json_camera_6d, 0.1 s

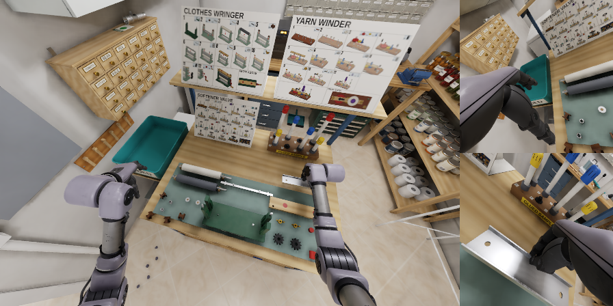R 403 137 832, -6 68 73, 17 -71 68, 0, tips 15 40 124, 21 52 126, 5 51 125, -12 41 58, -27 39 53. L -356 111 606, -3 54 84, 13 84 -53, 96, tips 15 12 123, 26 -105 124, 5 -106 125, -16 -106 122, -40 -102 103. Base. Head 0 55. Camera 852, 0 -57 -82
{"right": {"position": [0.403, 0.137, 0.832], "rotation": [-0.984, -0.160, 0.075, 0.168, -0.713, 0.681], "gripper": 0.000, "thumb": [0.015, 0.040, 0.124], "index": [0.021, 0.052, 0.126], "middle": [0.005, 0.051, 0.125], "ring": [-0.012, 0.041, 0.058], "little": [-0.027, 0.039, 0.053]}, "left": {"position": [-0.356, 0.111, 0.606], "rotation": [0.990, -0.098, 0.097, 0.135, 0.835, -0.533], "gripper": 0.096, "thumb": [0.015, 0.012, 0.123], "index": [0.026, -0.105, 0.124], "middle": [0.005, -0.106, 0.125], "ring": [-0.016, -0.106, 0.122], "little": [-0.040, -0.102, 0.103]}, "base": [0.000, 0.000, 0.000], "head": [0.002, 0.961]}

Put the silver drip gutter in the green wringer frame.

{"right": {"position": [0.390, 0.122, 0.822], "rotation": [-0.966, -0.225, 0.129, 0.253, -0.704, 0.663], "gripper": 0.000, "thumb": [0.021, 0.076, 0.102], "index": [0.019, 0.030, 0.115], "middle": [0.005, 0.034, 0.113], "ring": [-0.012, 0.042, 0.056], "little": [-0.027, 0.040, 0.051]}, "left": {"position": [-0.356, 0.111, 0.606], "rotation": [0.990, -0.097, 0.098, 0.135, 0.835, -0.533], "gripper": 0.096, "thumb": [0.015, 0.012, 0.123], "index": [0.026, -0.105, 0.124], "middle": [0.005, -0.106, 0.125], "ring": [-0.016, -0.106, 0.122], "little": [-0.040, -0.102, 0.103]}, "base": [0.000, 0.000, 0.000], "head": [0.002, 0.961]}
